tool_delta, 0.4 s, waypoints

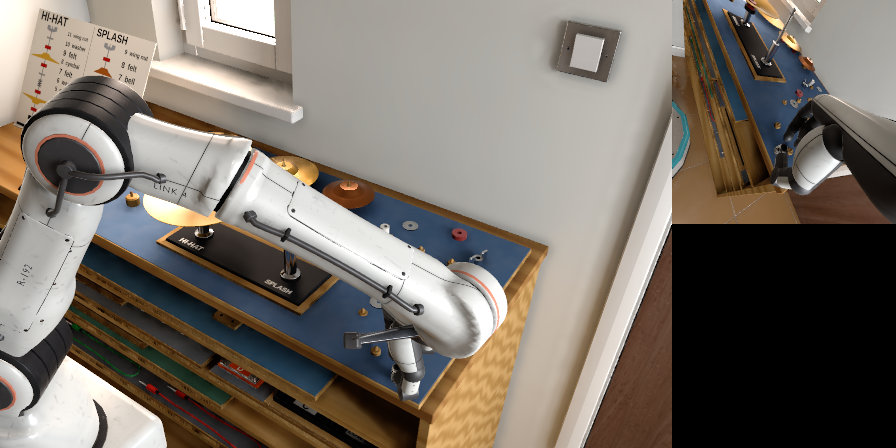R 107 721 645, 0 100 3, -10 -3 99, 13, tips 24 42 154, 25 91 156, 9 62 104, -14 57 93, -30 56 84. Base. Camera 752, 1 58 82, 100 -2 0

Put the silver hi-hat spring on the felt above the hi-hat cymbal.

R501500520500500500495t500503500i501496499m500500500r500500500l500500500 B500500500
